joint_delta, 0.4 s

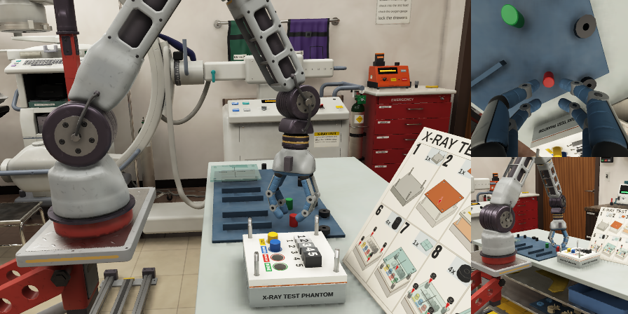R joints -7 29 123 -10 32 46, 711 30 51, -6 -10 -99, 86 -50 0, 30, tips 18 -23 147, 18 23 147, -18 22 146, -18 -22 147. Torso joints 425. Base. Camera 540 -774 405, 5 96 -26, 100 -6 -3

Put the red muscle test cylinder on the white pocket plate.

R500514502495484506491t500505500i500494500m500495500r500505500 B500500500
